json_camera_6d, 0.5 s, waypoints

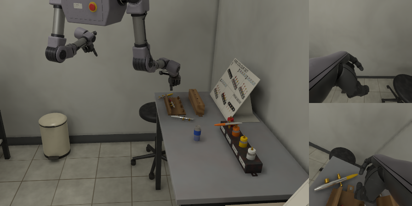R 116 -93 2045, -3 89 45, 17 -44 88, 10, tips 16 29 109, 22 65 109, 5 44 74, -11 40 66, -27 38 59. L -420 -349 2123, 41 72 55, 43 38 -82, 28, tips 15 -17 125, 23 -76 126, 5 -43 74, -11 -40 66, -27 -38 59. Base. Camera 826, 1 -91 -42
{"right": {"position": [0.116, -0.093, 2.045], "rotation": [-0.986, -0.096, 0.137, 0.165, -0.438, 0.884], "gripper": 0.010, "thumb": [0.016, 0.029, 0.109], "index": [0.022, 0.065, 0.109], "middle": [0.005, 0.044, 0.074], "ring": [-0.011, 0.040, 0.066], "little": [-0.027, 0.038, 0.059]}, "left": {"position": [-0.420, -0.349, 2.123], "rotation": [0.804, -0.575, 0.151, 0.428, 0.383, -0.819], "gripper": 0.028, "thumb": [0.015, -0.017, 0.125], "index": [0.023, -0.076, 0.126], "middle": [0.005, -0.043, 0.074], "ring": [-0.011, -0.040, 0.066], "little": [-0.027, -0.038, 0.059]}, "base": [0.000, 0.000, 0.000]}

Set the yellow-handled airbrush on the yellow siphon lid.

{"right": {"position": [0.085, -0.081, 2.075], "rotation": [-0.910, 0.150, -0.385, -0.412, -0.406, 0.815], "gripper": 0.010, "thumb": [0.016, 0.029, 0.109], "index": [0.022, 0.065, 0.110], "middle": [0.005, 0.044, 0.074], "ring": [-0.011, 0.040, 0.065], "little": [-0.027, 0.038, 0.059]}, "left": {"position": [-0.420, -0.349, 2.123], "rotation": [0.804, -0.575, 0.151, 0.428, 0.383, -0.819], "gripper": 0.028, "thumb": [0.015, -0.017, 0.125], "index": [0.023, -0.076, 0.126], "middle": [0.005, -0.043, 0.073], "ring": [-0.011, -0.041, 0.066], "little": [-0.027, -0.038, 0.059]}, "base": [0.000, 0.000, 0.000]}
